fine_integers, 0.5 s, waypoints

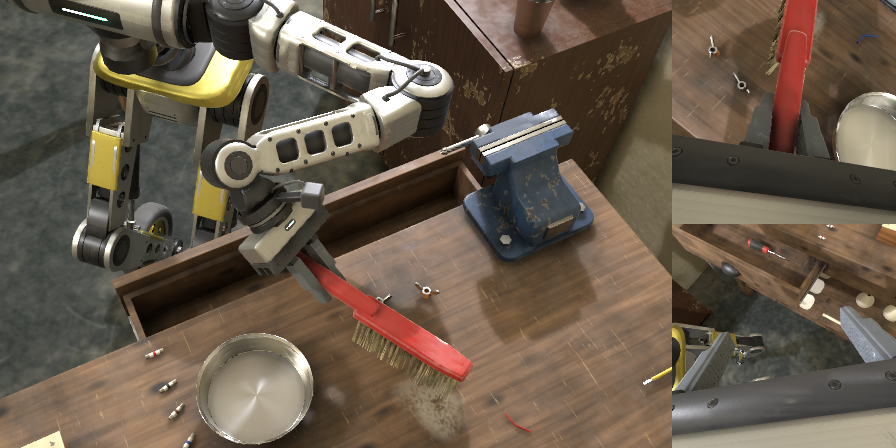R 328 -84 1115, 11 74 -66, 99 -6 10, 110. L 377 473 969, 21 68 -70, 96 -29 0, 22. Camera 852 630 1862, -53 -17 -83, -32 95 1
32771,-8374,111484,-17725,-17404,-9004,11000,37737,47269,96890,-20397,-15126,-8539,2175

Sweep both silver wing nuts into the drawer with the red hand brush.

32770,-8405,111441,-17717,-17395,-9001,11000,39595,48936,97024,-17386,-17485,-7506,0
